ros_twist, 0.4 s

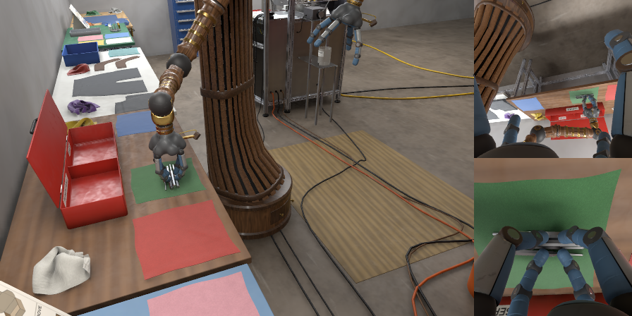R 184 -881 884, 0 1 -100, 4 -100 -1, 28, tips 0 -24 179, 24 0 179, 0 24 179, -24 0 179. L 561 -263 1241, -29 -18 -94, 94 -22 -25, 195, tips 0 110 179, 146 0 157, 0 -110 179, -146 0 157. Base. Camera 984 -1693 1599, -46 73 -51, 86 51 -3

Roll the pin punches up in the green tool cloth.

right_twist: {linear: {x: 0.002, y: 0.001, z: 0.041}, angular: {x: 0.00, y: 0.00, z: 0.00}}
right_gripper: {position: 0.036}
right_thumb: {thumb_x: 0.000, thumb_y: -0.008, thumb_z: 0.002}
right_index: {index_x: 0.008, index_y: 0.000, index_z: 0.000}
right_middle: {middle_x: -0.001, middle_y: 0.007, middle_z: 0.000}
right_ring: {ring_x: -0.007, ring_y: 0.000, ring_z: 0.000}
left_twist: {linear: {x: 0.000, y: 0.000, z: 0.000}, angular: {x: 0.00, y: 0.00, z: 0.00}}
left_gripper: {position: 0.195}
left_thumb: {thumb_x: 0.000, thumb_y: 0.000, thumb_z: 0.000}
left_index: {index_x: 0.000, index_y: 0.000, index_z: 0.000}
left_middle: {middle_x: 0.000, middle_y: 0.000, middle_z: 0.000}
left_ring: {ring_x: 0.000, ring_y: 0.000, ring_z: 0.000}
cmd_vel: {linear: {x: 0.000, y: 0.000}, angular: {z: 0.000}}
